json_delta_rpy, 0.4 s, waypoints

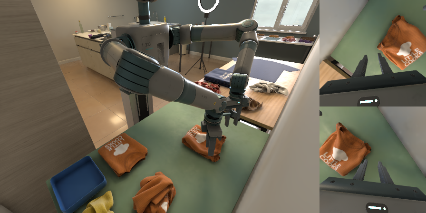R 611 -134 121, 9 0 -100, 64 -77 6, 40. L 611 111 122, 9 0 -100, -64 -77 -5, 40. Base. Camera 774 -616 699, -59 57 -57, 72 70 -4

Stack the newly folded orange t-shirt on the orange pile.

{"right": {"position": {"x": -8.1, "y": 6.2, "z": -1.8}, "rotation": {"roll": 2.8, "pitch": 2.4, "yaw": -8.3}, "grip": 0.41}, "left": {"position": {"x": -7.9, "y": -10.0, "z": -2.7}, "rotation": {"roll": -2.4, "pitch": 2.2, "yaw": 8.3}, "grip": 0.39}, "base": {"forward": 0.1, "left": 0.1, "turn_left": 0.0}}
